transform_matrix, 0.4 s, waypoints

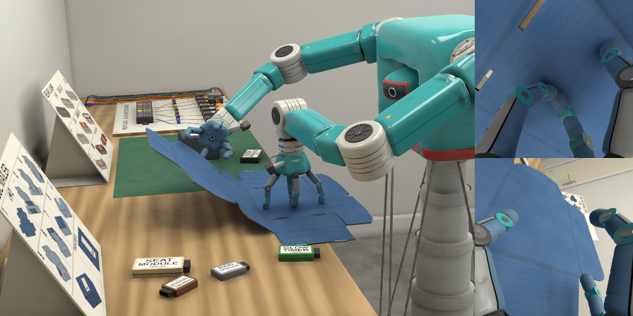R 599 -79 925, 28 96 -5, 84 -22 50, 95, tips 0 -54 123, 54 0 123, 0 54 123, -53 0 123. L 412 92 816, -2 1 -100, 100 1 -2, 119, tips 0 66 124, 5 0 122, 0 -66 123, -4 0 122. Base. Camera 713 1724 1372, -10 -96 -26, -99 12 -4
right matrix: -0.466 0.839 0.281 0.599 0.184 -0.218 0.958 -0.079 0.865 0.498 -0.053 0.925; gripper: 0.095; thumb: 0.000 -0.054 0.123; index: 0.054 0.000 0.123; middle: 0.000 0.054 0.123; ring: -0.053 0.000 0.123
left matrix: -0.012 1.000 -0.018 0.412 1.000 0.012 0.010 0.092 0.010 -0.018 -1.000 0.816; gripper: 0.119; thumb: 0.000 0.066 0.124; index: 0.005 0.000 0.122; middle: 0.000 -0.066 0.123; ring: -0.004 0.000 0.122
base: 0.000 0.000 0.000

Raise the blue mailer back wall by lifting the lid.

right matrix: -0.420 0.854 0.306 0.606 0.186 -0.249 0.950 -0.080 0.888 0.456 -0.054 0.921; gripper: 0.096; thumb: 0.000 -0.055 0.123; index: 0.055 0.000 0.123; middle: 0.000 0.055 0.123; ring: -0.055 0.000 0.123
left matrix: -0.013 0.999 -0.042 0.413 1.000 0.014 0.019 0.194 0.019 -0.042 -0.999 0.838; gripper: 0.120; thumb: 0.000 0.068 0.123; index: 0.002 0.000 0.120; ring: -0.002 0.000 0.120
